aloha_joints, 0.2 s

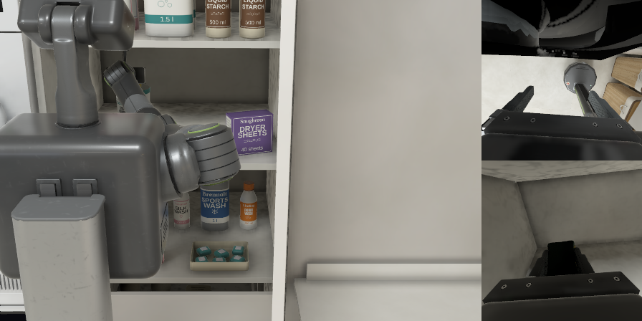R joints 81 -11 38 148 46 39, 862 42 1396, 98 0 -21, 0 -100 0, 47. L joints 1 144 139 -47 53 -147, 311 321 1309, 0 0 -100, 0 -100 0, 110. Torso joints 895. Camera -954 -269 1788, 94 -2 -35, -1 -100 1
[0.023, 2.519, 2.418, -0.812, 0.933, -2.561, 1.00, 1.415, -0.193, 0.666, 2.583, 0.796, 0.678, 0.43, 0.895]

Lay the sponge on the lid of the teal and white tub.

[0.022, 2.520, 2.418, -0.812, 0.933, -2.561, 1.00, 1.412, -0.195, 0.671, 2.583, 0.798, 0.676, 0.42, 0.895]
